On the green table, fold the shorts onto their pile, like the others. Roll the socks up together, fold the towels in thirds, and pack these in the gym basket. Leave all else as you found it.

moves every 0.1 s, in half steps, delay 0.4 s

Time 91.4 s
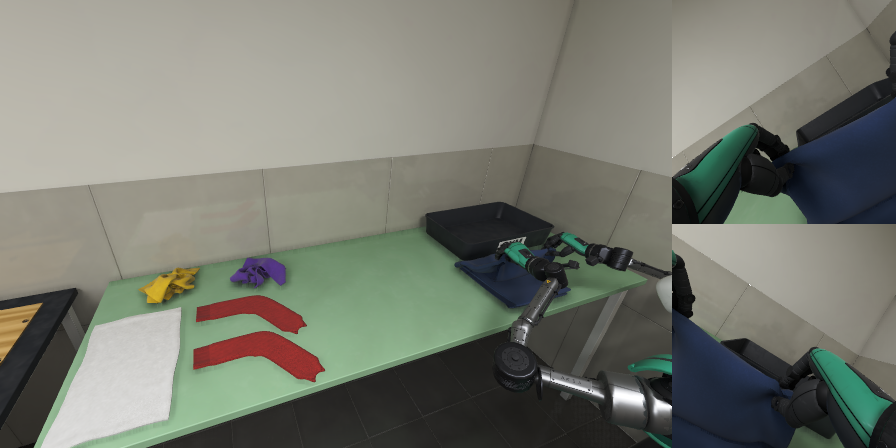C527 R707658511464573558473432569003t517532624i522550626m507550626r487547622l472549609e811667457 L659658493490573567524567430001t519455621i524438627m504440627r487447622l473447610e614669386

R513532468506502503500e523512485 L513532468508500503500
R513534468506502503500 L513532468508500503500
R511536467506500503500m498488493 L513536468508500503500
R511538469508500503500 L511538469508500501500
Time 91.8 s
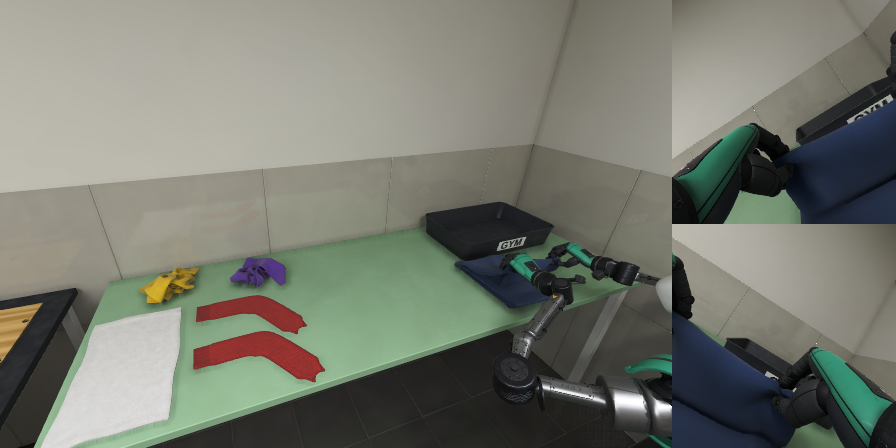C527 R709664504463570561475429565003t517532624i522550626m507550626r487547622l472549609e816671454 L661665486488570570524571433001t519455621i524438627m504440627r487447622l473447610e612673381

R511538471508500503500 L511540471508498501500e495514477
R511538471508502503500 L510540473508498501500e497514479
R510536473508502503500 L510536475508498503500
R509528481506500503500 L507528479506500503500
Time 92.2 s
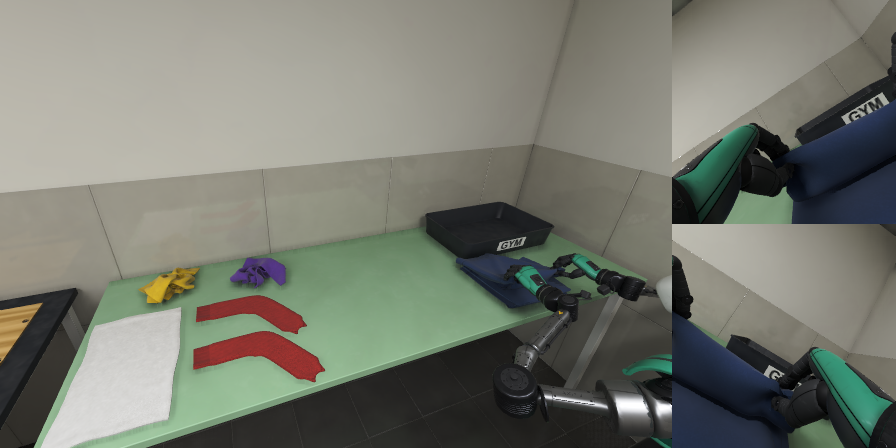C527 R712672498461566564477426563003t516532624i522550626m507550626r487547622l472549609e820674450 L664671480487566574522575437001t519455621i524438627m504440627r487447622l473447610e611676375

R506518489 L506518487
R503510494500500500500
hold
hold
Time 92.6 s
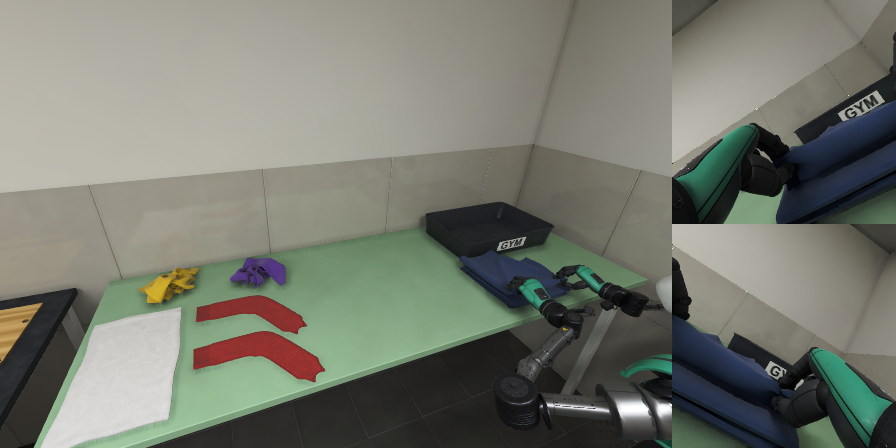C527 R713679493460561568479421558003t516532624i522550626m506550626r487547622l472549609e823678447 L666679475486562577522578442001t519455621i524438627m504440627r487447622l473447610e611680371

hold
hold
hold
L498500500
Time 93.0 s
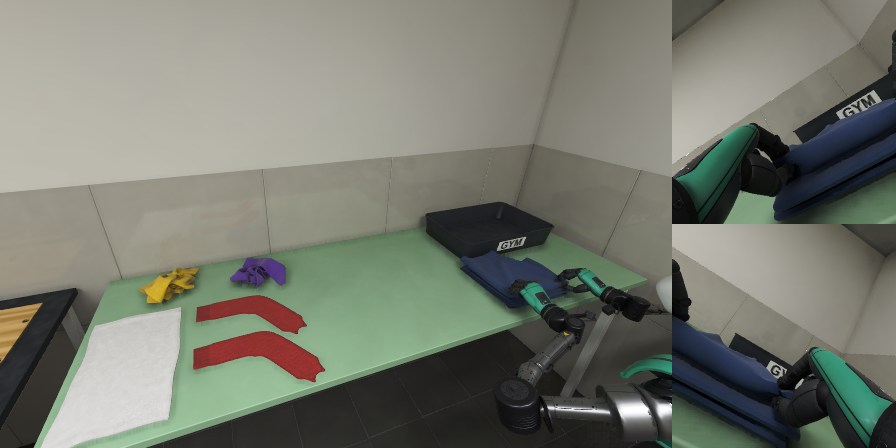C527 R714680491460560569479421557003t516532624i522550626m506551626r487547622l472549609e824679446 L666681474486561578522579442001t519455621i524438627m504440627r487447622l473447610e611681370

hold
hold
L500500502
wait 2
R503502496 L501500496
R505502493 L504500490
R505502491 L506498489
R505500491 L506498489502498500500
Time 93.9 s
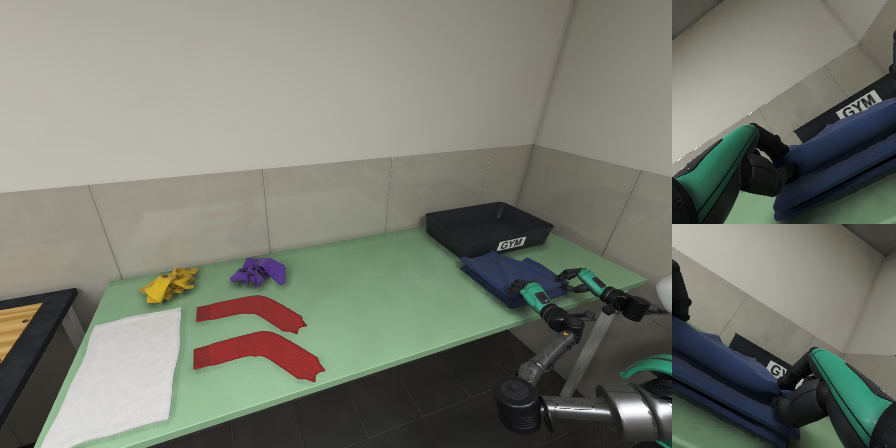C527 R714680491460560569479421557003t516532624i522550626m506551626r487547622l472549609e824679446 L666681474486561578522579442001t519455621i524438627m504440627r487447622l473447610e611681370

R506500489 L506498489
R506498489 L506498489
hold
R503498496
